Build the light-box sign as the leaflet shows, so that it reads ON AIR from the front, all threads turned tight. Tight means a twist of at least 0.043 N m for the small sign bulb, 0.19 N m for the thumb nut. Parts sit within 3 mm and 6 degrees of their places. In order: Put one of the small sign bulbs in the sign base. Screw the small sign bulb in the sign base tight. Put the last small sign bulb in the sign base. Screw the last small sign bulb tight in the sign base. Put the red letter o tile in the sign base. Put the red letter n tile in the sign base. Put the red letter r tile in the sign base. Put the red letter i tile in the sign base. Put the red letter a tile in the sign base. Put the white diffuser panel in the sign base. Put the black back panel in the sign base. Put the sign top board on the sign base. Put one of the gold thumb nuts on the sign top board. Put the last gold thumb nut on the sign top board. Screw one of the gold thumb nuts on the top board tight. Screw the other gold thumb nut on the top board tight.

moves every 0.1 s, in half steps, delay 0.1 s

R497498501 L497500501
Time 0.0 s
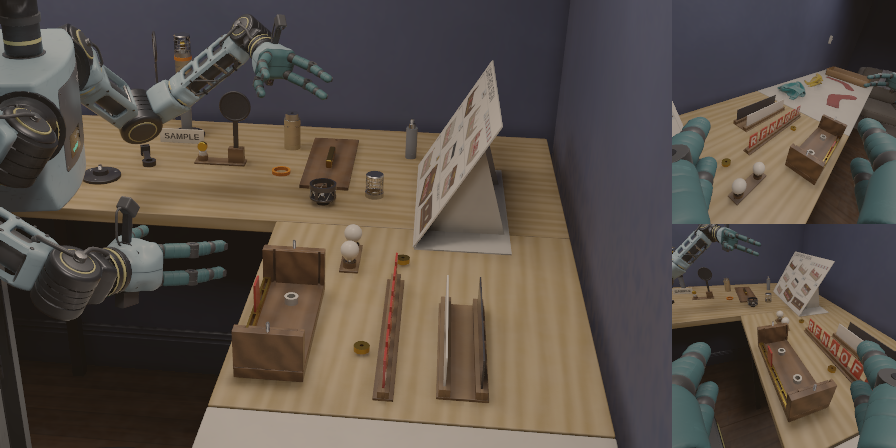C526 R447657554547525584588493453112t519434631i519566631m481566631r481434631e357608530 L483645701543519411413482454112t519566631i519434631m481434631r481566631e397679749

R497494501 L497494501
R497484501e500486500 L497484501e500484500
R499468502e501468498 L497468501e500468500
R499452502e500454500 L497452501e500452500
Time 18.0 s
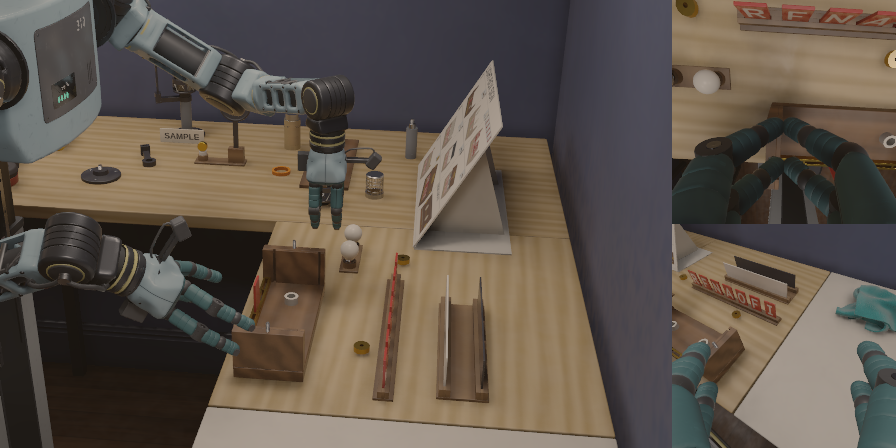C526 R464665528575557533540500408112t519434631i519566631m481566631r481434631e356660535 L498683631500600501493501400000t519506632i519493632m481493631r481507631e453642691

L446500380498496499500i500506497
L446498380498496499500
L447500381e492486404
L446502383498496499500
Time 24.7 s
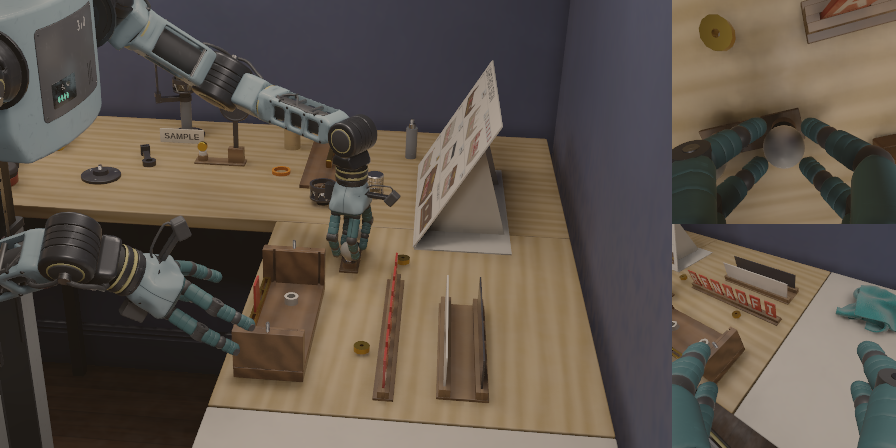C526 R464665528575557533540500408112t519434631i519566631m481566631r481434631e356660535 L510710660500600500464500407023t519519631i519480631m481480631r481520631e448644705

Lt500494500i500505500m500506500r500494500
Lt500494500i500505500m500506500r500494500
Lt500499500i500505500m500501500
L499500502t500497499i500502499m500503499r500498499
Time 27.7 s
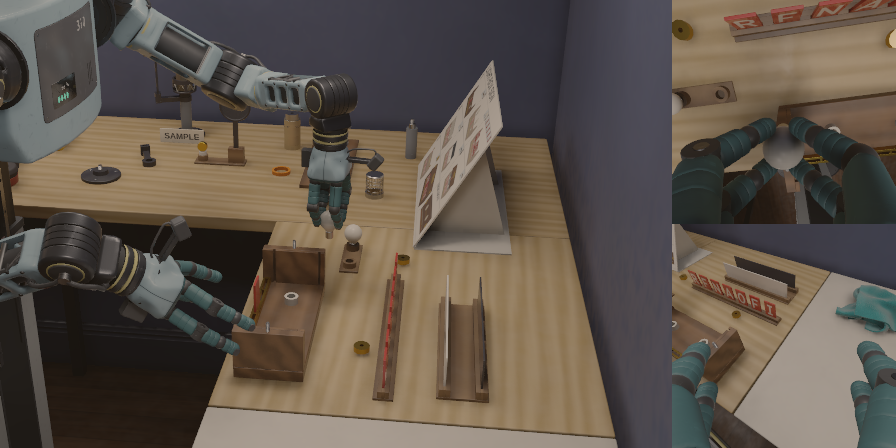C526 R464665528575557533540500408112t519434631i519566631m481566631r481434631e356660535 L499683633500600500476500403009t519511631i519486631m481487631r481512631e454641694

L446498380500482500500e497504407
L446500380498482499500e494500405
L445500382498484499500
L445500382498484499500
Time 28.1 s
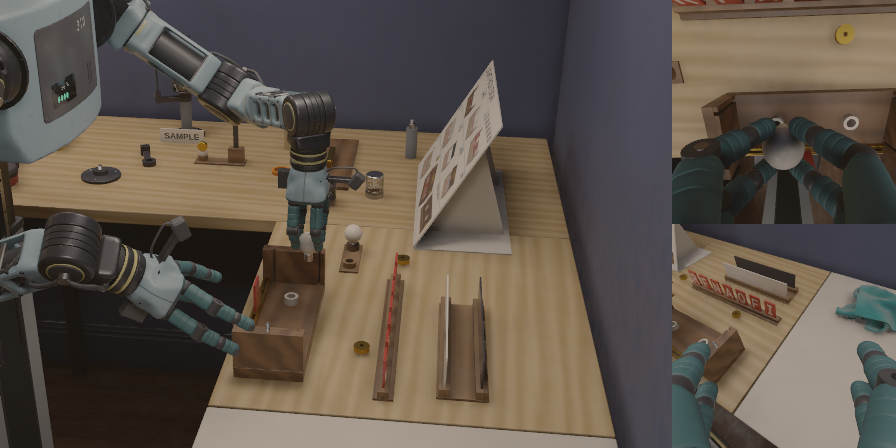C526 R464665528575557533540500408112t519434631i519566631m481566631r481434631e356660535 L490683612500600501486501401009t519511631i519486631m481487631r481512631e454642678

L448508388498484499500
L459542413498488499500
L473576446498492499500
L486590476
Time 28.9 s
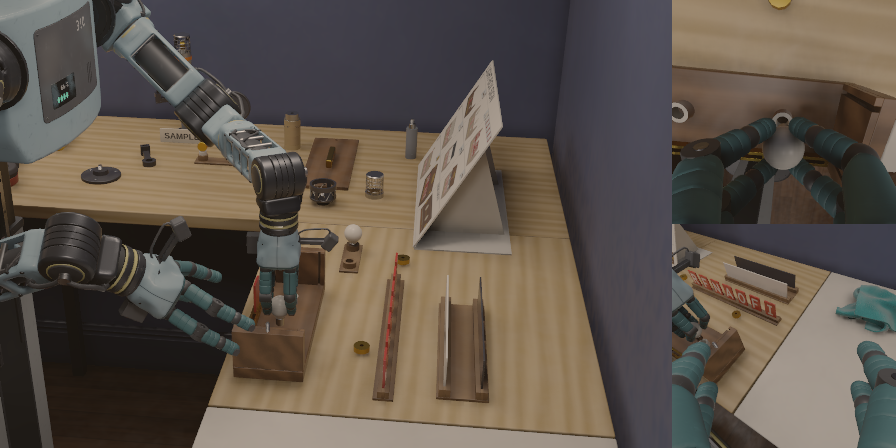C526 R464665528575557533540500408112t519434631i519566631m481566631r481434631e356660535 L480699589500600501497501400009t519511631i519486631m481488631r481512631e447644658

hold
L498502503
hold
hold
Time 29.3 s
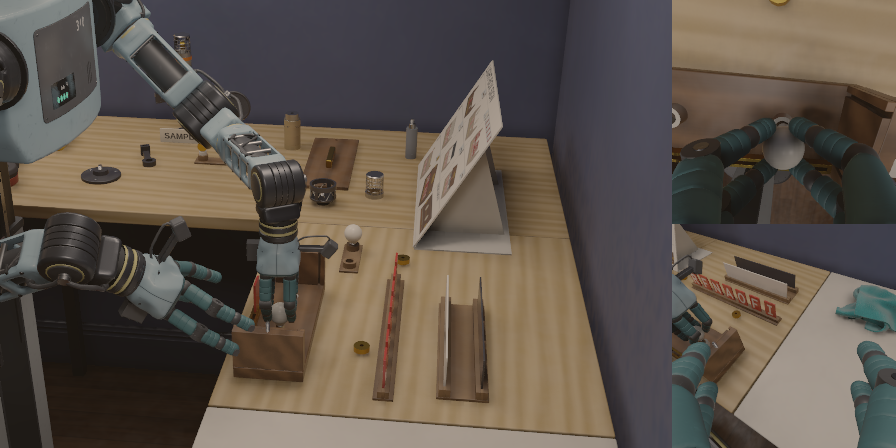C526 R464665528575557533540500408112t519434631i519566631m481566631r481434631e356660535 L480702589500600500497500400009t519511631i519486631m481488631r481512631e446644658

hold
hold
hold
L498498503
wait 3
L498498503
hold
L498502503
L498504503
L498506503
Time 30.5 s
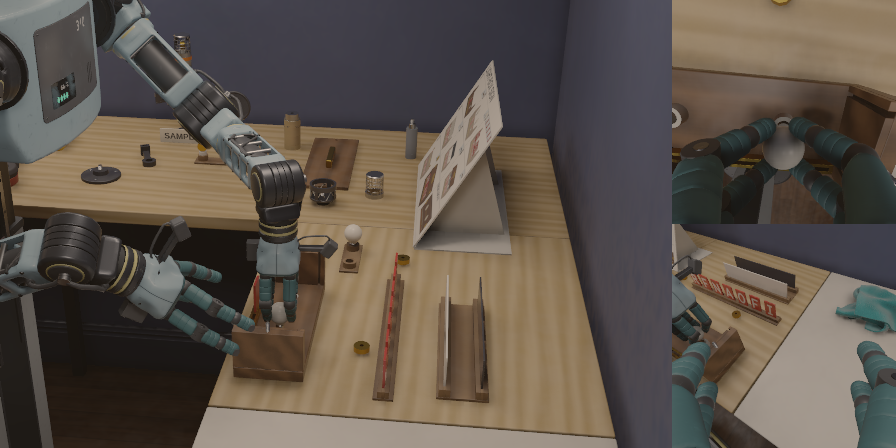C526 R464665528575557533540500408112t519434631i519566631m481566631r481434631e356660535 L480702589500600500497500400009t519511631i519486631m481488631r481512631e446644658

L498506503
L499506502
L499506502
L499506502
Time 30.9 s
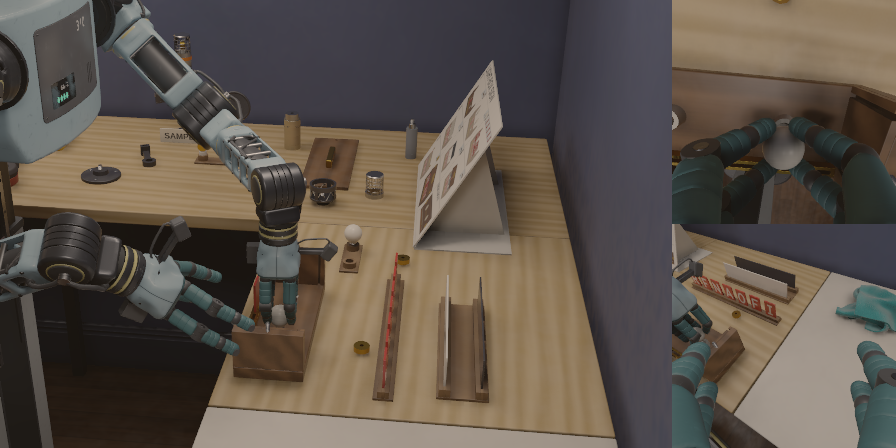C526 R464665528575557533540500408112t519434631i519566631m481566631r481434631e356660535 L480703589500600500497500400009t519511631i519486631m481488631r481512631e446645658

L498506503
L498506503
hold
hold
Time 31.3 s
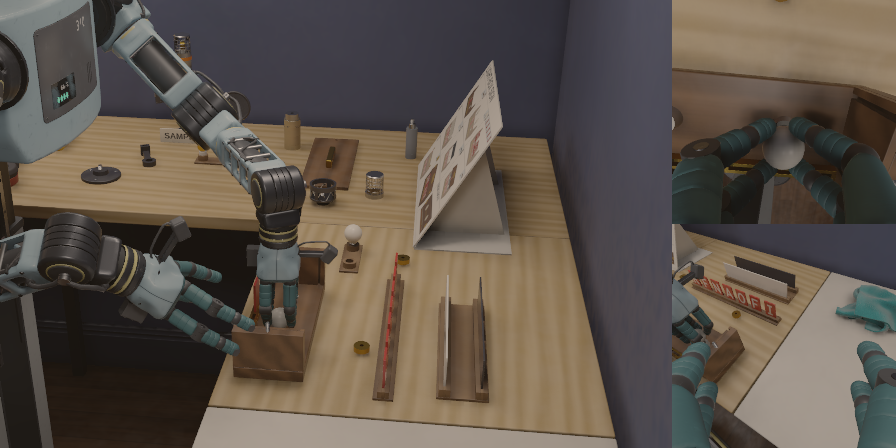C526 R464665528575557533540500408112t519434631i519566631m481566631r481434631e356660535 L480704589500600500497500400009t519511631i519486631m481488631r481512630e446645658

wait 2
L498500503500550500500t499492497i500511496m500512496r500489496e512488500
L498502503500600500500t499491496i500514495m500514494r500487495
L499502502500636500500i500514494m500514494r500487494
L499502502500646500500t499490496i500514494m500514494r500487494
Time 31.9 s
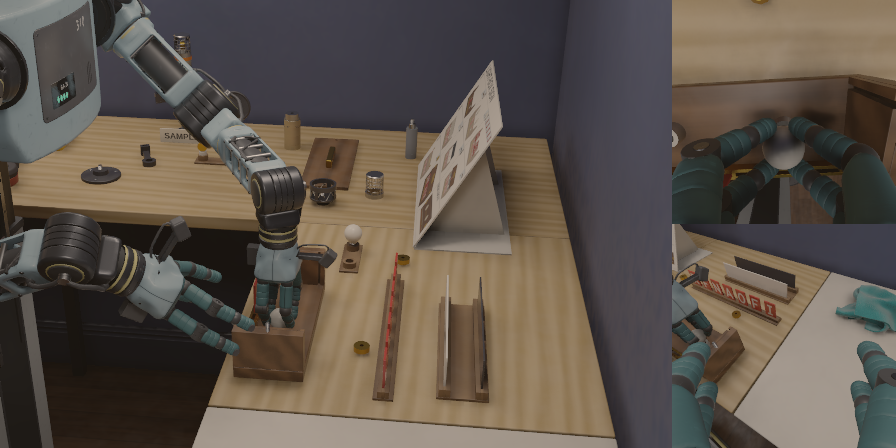C526 R464665528575557533540500408112t519434631i519566631m481566631r481434631e356660535 L480704589500600500472500404008t520511631i519487631m481489631r481511630e447644658

L499500502500648500500
L499500502500648500500e521478503
L499500502500648500500
L499500502500650500500
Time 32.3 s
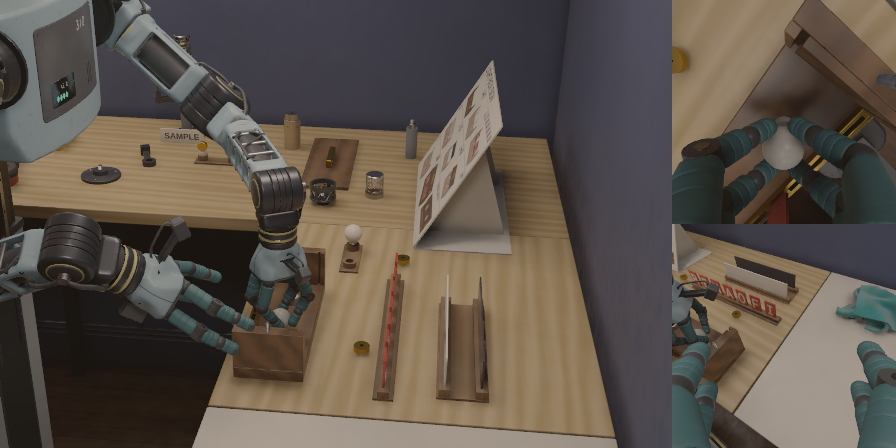C526 R464665528575557533540500408112t519434631i519566631m481566631r481434631e356660535 L480705589501600500409501460007t520510631i519487631m481489631r481511630e450641659

L499500502502650501500
L499500502502650501500
L499502502500650500500
L499500502499648502500
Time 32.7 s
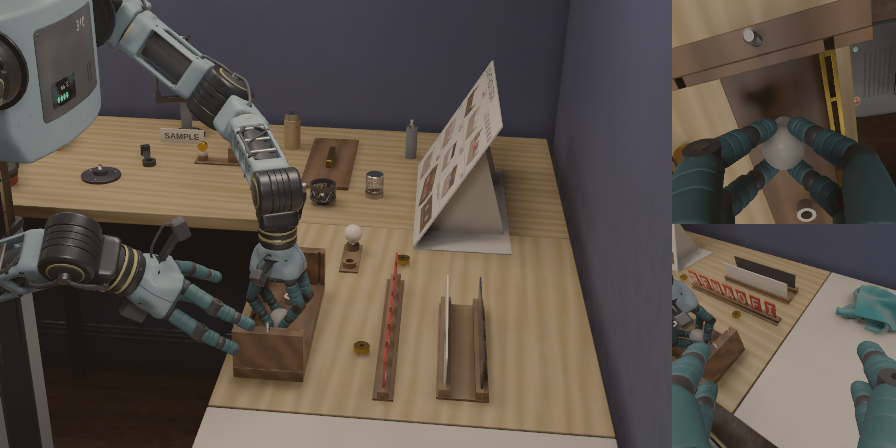C526 R464665528575557533540500408112t519434631i519566631m481566631r481434631e356660535 L480705590501600501411501546007t520510631i519487631m481489631r481511630e452638660

L497500501500648500500e512480500
L497500501500650500500
L497500501500650500500
L497500501502650501500
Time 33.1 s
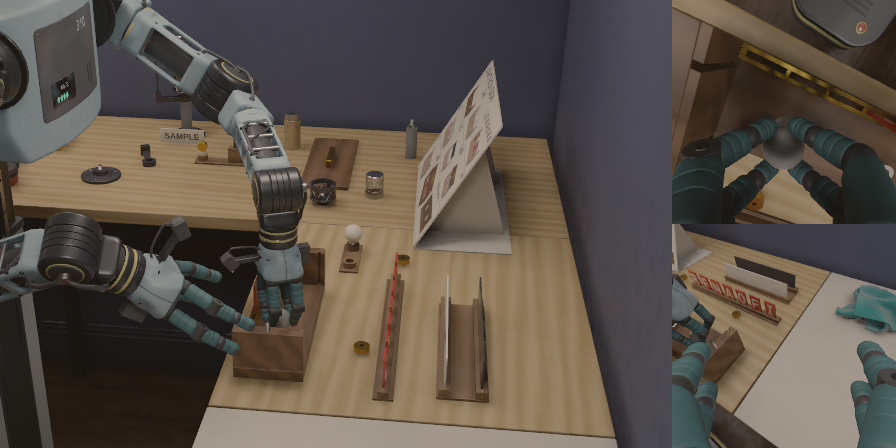C526 R464665528575557533540500408112t519434631i519566631m481566631r481434631e356660535 L480705590501600500480501598007t520510631i519487630m481489631r481511630e454635661

L496500503502650501500
L496500503500650500500
L496500503500650500500e506484497
L496500503500648500500
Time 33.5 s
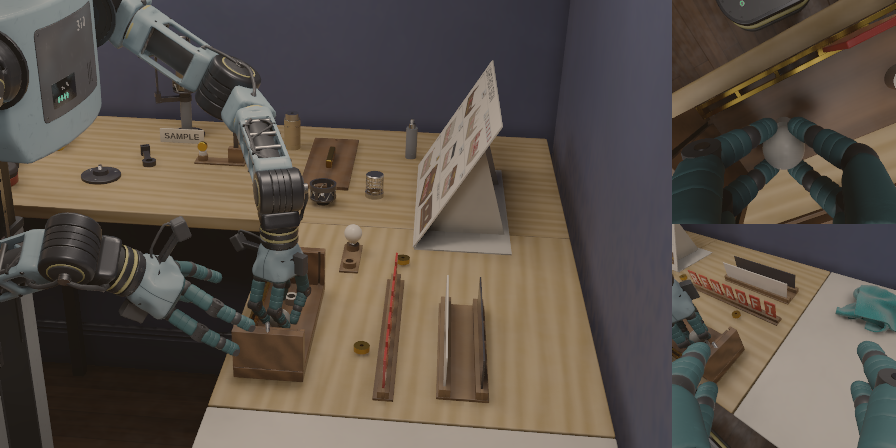C526 R464665527575557533540500408112t519434631i519566631m481566631r481434631e356660535 L480705589500600500564500577007t520510631i519487630m481489631r481511630e455633660

L496500503500648500500
L496500503500648500500
L496500503500650500500
L498500503500642500500t499491496e504486493
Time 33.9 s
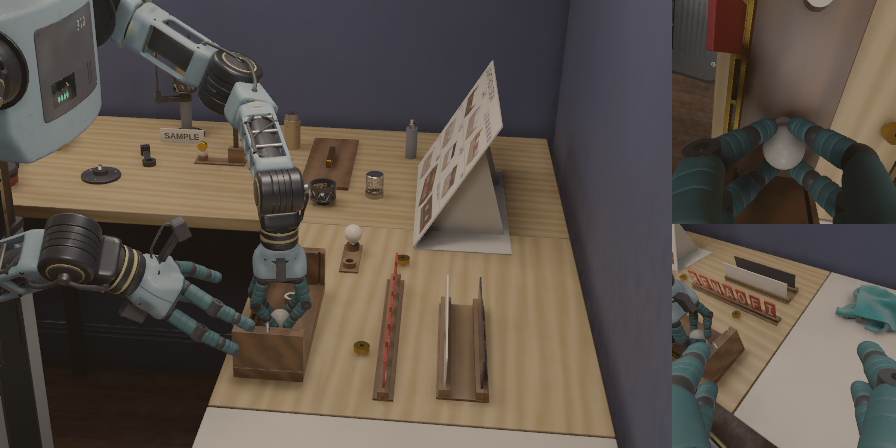C526 R464665528575557533540500408112t519434631i519566631m481566631r481434631e356660535 L480705589500600500600500499007t520511631i519487630m481489631r481511630e456630660

L498500503500600500500t499495498i500509497m500508496r500493497
L498500503500542500500t499504499i500499499m500498499r500502499
L498500503500468500500t499509500i500493500m500491500r500509501
L499500502500408500500t499510500i500492500m500490500r500510501
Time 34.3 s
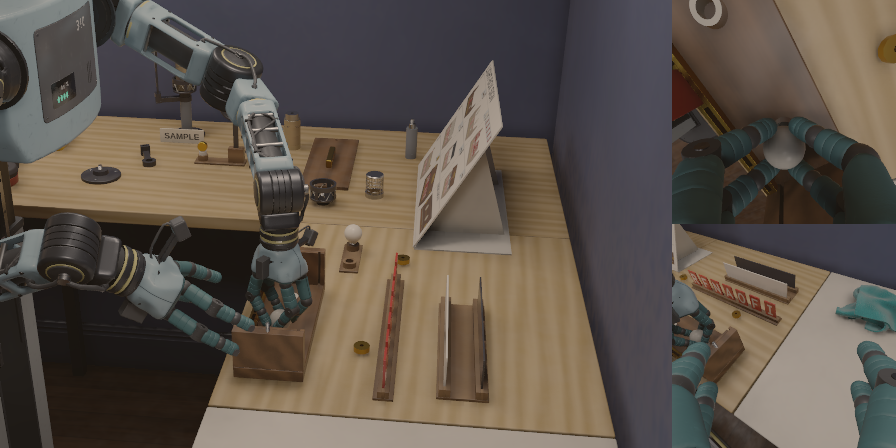C526 R464665528575557533540500408112t519434631i519566631m481566631r481434631e356660535 L480705589499600500579501439009t520512631i519487631m481489630r481512630e457628659

L499500502500370500500t499509501i500492501m500490501r500510502
L499500502500356500500t499504501i500496501m500495501r500506501
L498498503500352500500t500500501m500499500r500502500e497508501
L498498503500350500500t500499500
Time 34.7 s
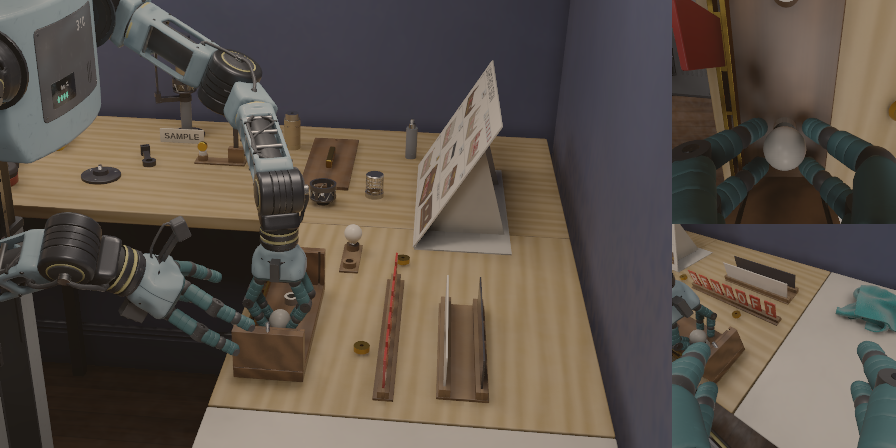C526 R464665528575557533540500408112t519434631i519566631m481566631r481434631e356660535 L480705589499600500600501499027t518522631i519479631m481479631r481521631e456631660

L498498503500350500500i500501500r500499500
L499500502500350500500
L499500502501352498500
L499500502501352498500e491512500
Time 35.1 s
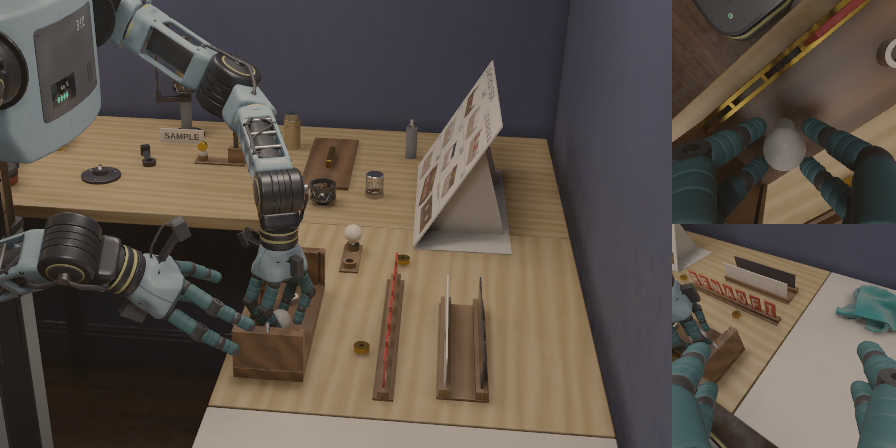C526 R464665528575557533540500408112t519434631i519566631m481566631r481434631e356660535 L480705590500600500563501577026t518521631i519479631m481479631r481521631e455632660

L499498502500350500500
L498498503498350499500
L498498503498350499500
L498498503500352500500e492512498
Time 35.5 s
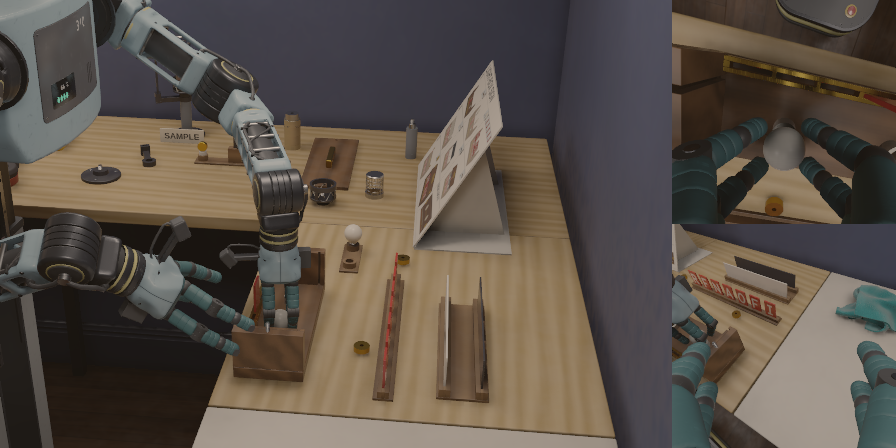C526 R464665528575557533540500408112t519434631i519566631m481566631r481434631e356660535 L480705589500600500479500598026t518521631i519479631m481479631r481521631e454635660

L498500503500352500500
L499500502500350500500
L499500502500350500500
L498500503500350500500
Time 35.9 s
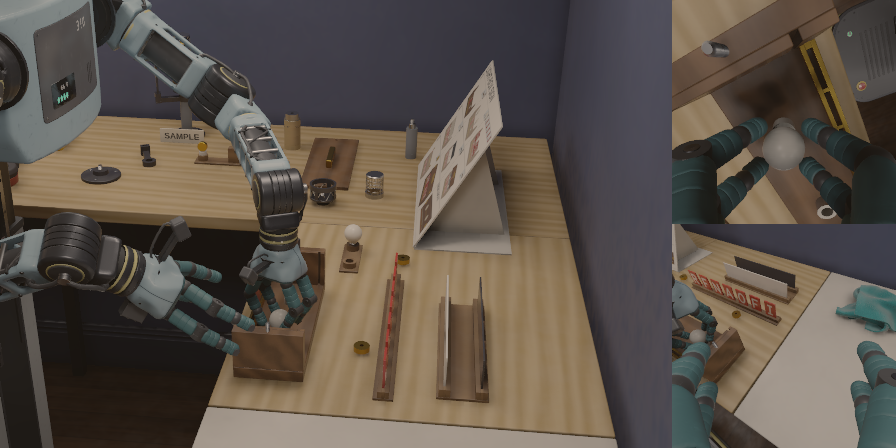C526 R464665528575557533540500408112t519434631i519566631m481566631r481434631e356660535 L480705589500600500411500545026t518521631i519479631m481479631r481521631e452638660

L496498503501352498500e487514495
L497498501501352498500t500495500i500505500m500504501r500494500
L497498501501352498500
L499500502498358499500t500495500i500505500m500504500r500494500
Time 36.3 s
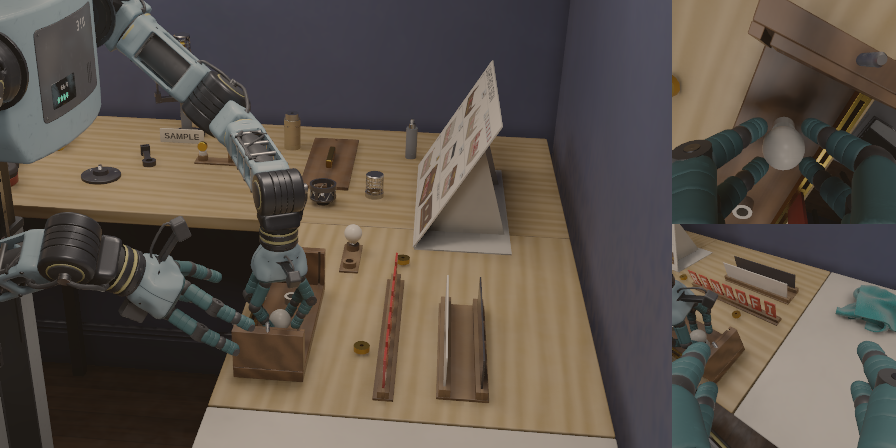C526 R464665528575557533540500408112t519434631i519566631m481566631r481434631e356660535 L480705589500600501409500459024t518520631i519480631m481480631r481520631e450641659

L498500503500400500500t500495500i500505500m500506500r500494500
L498500503500448500500t500495500i500501500m500506500r500494500
L498498503501482498500t500499500i500499500r500500499
Lt500497499i500506498m500505498r500494498e504494500
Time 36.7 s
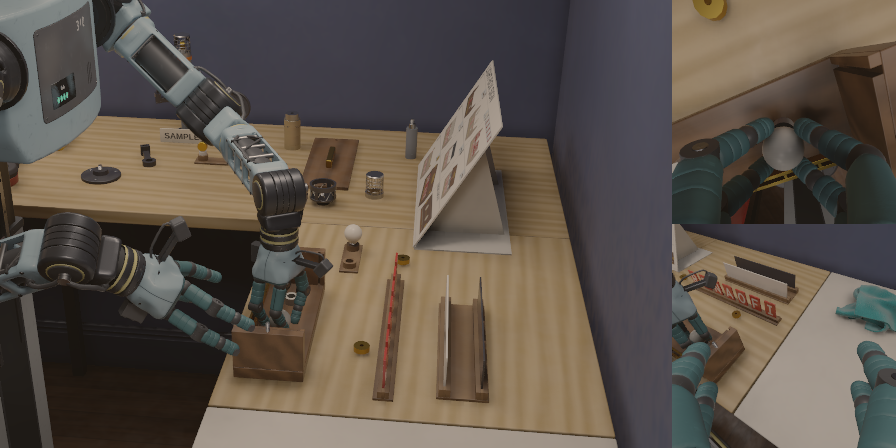C526 R464665528575557533540500408112t519434631i519566631m481566631r481434631e356660535 L480705589499600500452500412014t519515632i519484631m481485632r481514632e447643658

Lt500493497i500513495m500510495r500489495
Lr500488495
Li500510496
Li500510496m500506497r500491496
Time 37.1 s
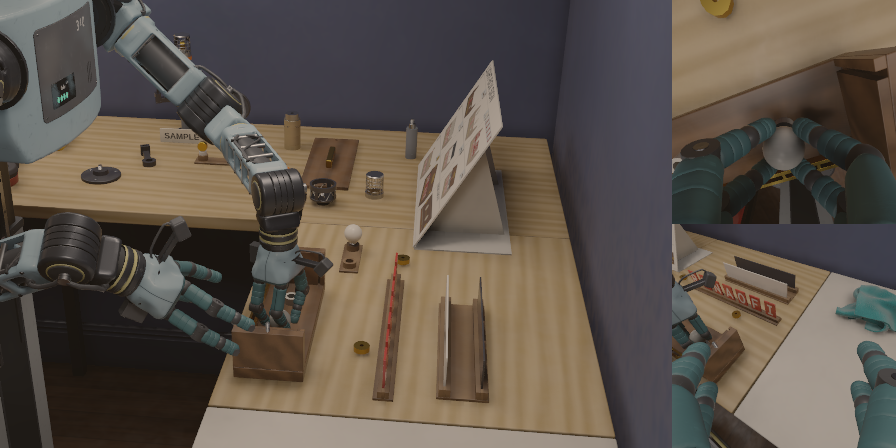C526 R464665528575557533540500408112t519434631i519566631m481566631r481434631e356660535 L480705590500600501454501411012t519514631i519486631m481488630r481512630e448643659

L499500502500526500500m500506498
L499500502500574500500r500492497
L499500502500616500500
L499500502499638502500t500493497i500512495m500508497r500491496
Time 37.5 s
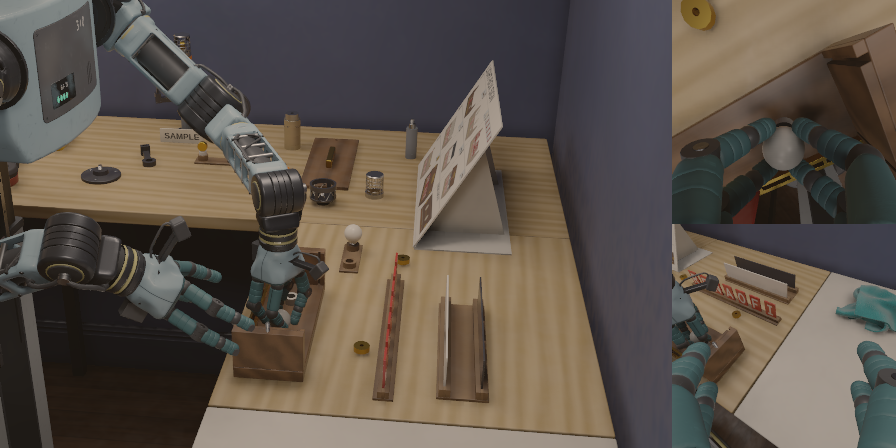C526 R464665528575557533540500408112t519434631i519566631m481566631r481434631e356660535 L480705589500600501433501425012t519514631i519486631m481488630r481512630e448642659

L499500502499646502500t500492497i500513495m500509497r500489496
L499500502499648502500t499491496i500515494m500510496r500488495e516480504
L499498502500648500500
L497500501500648500500t499492497i500514494m500512495r500487495
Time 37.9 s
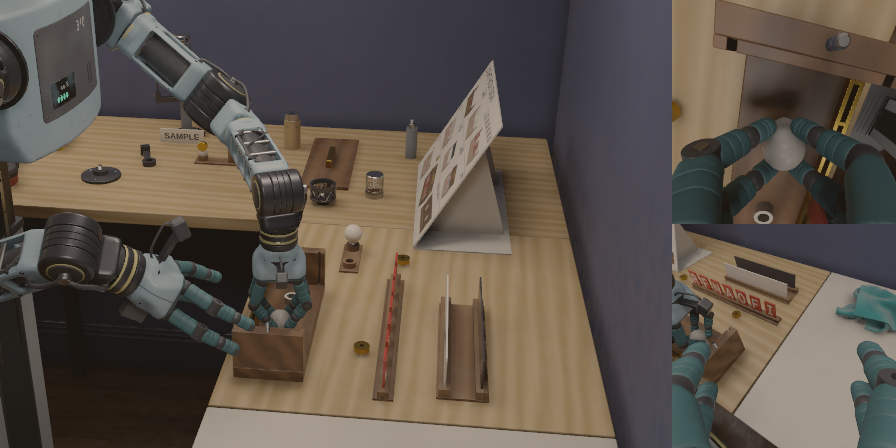C526 R464665528575557533540500408112t519434631i519566631m481566631r481434631e356660535 L480705590500600500400500502010t519512630i519486631m481488630r481511630e451640659

L497500501500648500500
L497500501499648502500
L497500501500648500500e512480500
L497500501500646500500
